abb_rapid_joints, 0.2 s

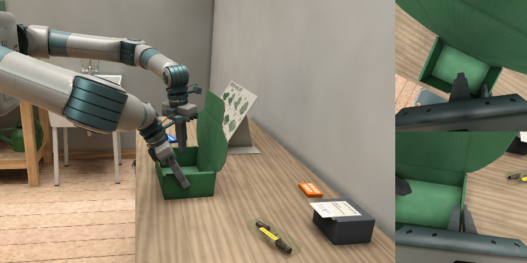R joints 80 39 -106 112 42 -67 86, 656 -175 56, 50 2 -86, 4 -100 0, 8. L joints 87 5 -97 77 -100 83 -70, 667 -51 127, 13 5 -99, 59 -81 3, 0. Torso joints 747. Base. Camera 483 -1150 542, 20 93 -30, 98 -19 5
T_ROB_R: MoveAbsJ [79.6,38.6,-105.6,111.6,41.8,-67.4,85.5], vmax, fine, tool0;
T_ROB_R: g_MoveTo 8.2;
T_ROB_L: MoveAbsJ [86.6,5.2,-96.9,77.5,-99.8,82.7,-70.4], vmax, fine, tool0;
T_ROB_L: g_MoveTo 0.0;
Set_torso [746.6];
Set_base [0.0,0.0,0.0];

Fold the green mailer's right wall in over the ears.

T_ROB_R: MoveAbsJ [79.7,38.5,-105.6,111.1,42.3,-67.2,85.2], vmax, fine, tool0;
T_ROB_R: g_MoveTo 5.3;
T_ROB_L: MoveAbsJ [85.4,-1.4,-94.4,64.4,-95.7,84.2,-67.1], vmax, fine, tool0;
